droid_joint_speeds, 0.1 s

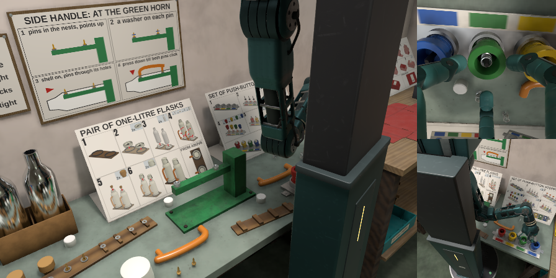R joints 85 8 109 -26 -86 -143, 66 -386 842, 0 0 -100, 61 80 0, 53, tips 0 -35 152, 30 17 152, -30 17 152. Torso joints 684. Base. Camera -327 627 1391, 63 -64 -44, -73 -68 -5

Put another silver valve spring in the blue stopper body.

[-0.40, 0.18, -0.09, -0.16, -0.20, 0.21, 0.69, 0.000, 0.003, 0.010, 0.018, 0.007, 0.020, -0.018, 0.007, 0.020, 0.000, 0.000, 0.000, 0.00]
